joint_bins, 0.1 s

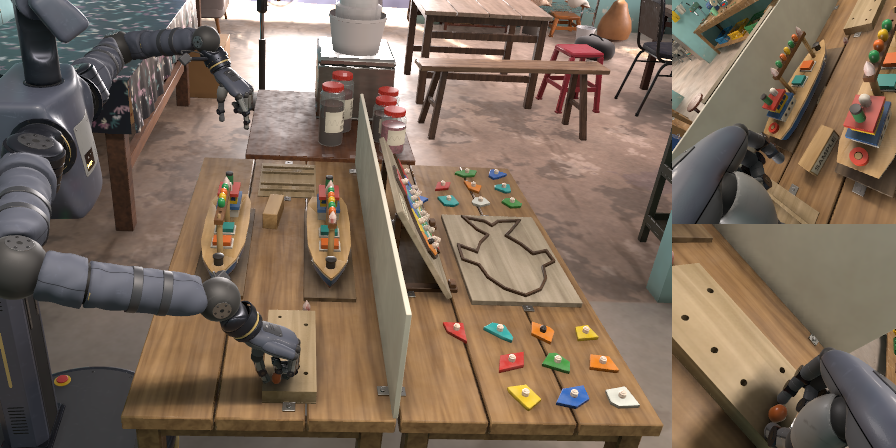R joints 74 83 -92 95 85 -36 2, 519 -477 47, 0 0 -100, 98 18 0, 11, tips 15 28 124, 16 66 126, 6 43 74, -10 40 66, -21 39 60. L joints 113 86 -97 122 102 -66 -4, 435 312 243, 0 0 -100, -77 64 0, 47, tips 15 -4 124, 15 -89 125, 7 -43 74, -10 -40 66, -21 -39 59. Torso joints 652. Camera 467 -1463 914, 13 87 -48, 99 -11 6

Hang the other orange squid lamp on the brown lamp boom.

128 128 128 128 128 128 128 13 128 130 128 128 126 128 128 128 128 128 128 128 128 128 128 128 128 128 128 128 128 128 123 128 128 128 128 128 128 128 128 128 128 128 128 128 128 128 128
